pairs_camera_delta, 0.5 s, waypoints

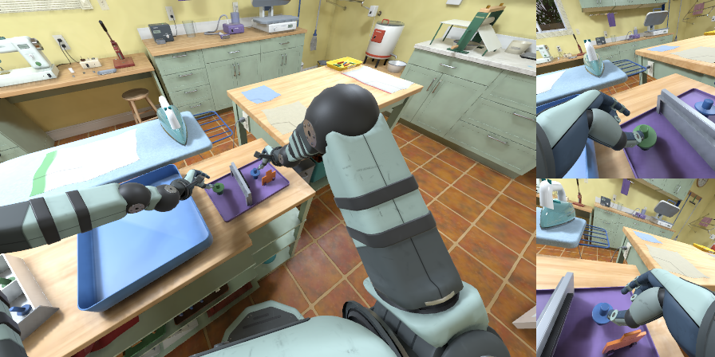R -31 -62 704, -52 49 70, 5 -80 60, 21, tips 12 16 105, 13 63 105, 5 36 63, -8 33 56. L -214 10 651, 54 20 82, 52 68 -51, 21, tips 13 -16 104, 13 -63 105, 5 -37 63, -8 -34 55. Base. Head -14 49. Camera 1405, 0 -65 -76

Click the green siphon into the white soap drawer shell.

R: position x=-7 y=+15 z=+12 rotation rx=+0.0 ry=+0.2 rz=+0.2 grip=-1 thumb thumb_x=+0 thumb_y=+1 thumb_z=+0 index index_x=+0 index_y=+0 index_z=+0 middle middle_x=+0 middle_y=+0 middle_z=+0 ring ring_x=+0 ring_y=+0 ring_z=+0 | L: position x=+9 y=+10 z=+11 rotation rx=+0.0 ry=-0.7 rz=-0.1 grip=-1 thumb thumb_x=+0 thumb_y=+0 thumb_z=+0 index index_x=+0 index_y=+1 index_z=+0 middle middle_x=+0 middle_y=+0 middle_z=+0 ring ring_x=+0 ring_y=+0 ring_z=+0 | base forward=+0 left=+0 turn_left=+0.0 | head pan=+0.1 tilt=-0.1
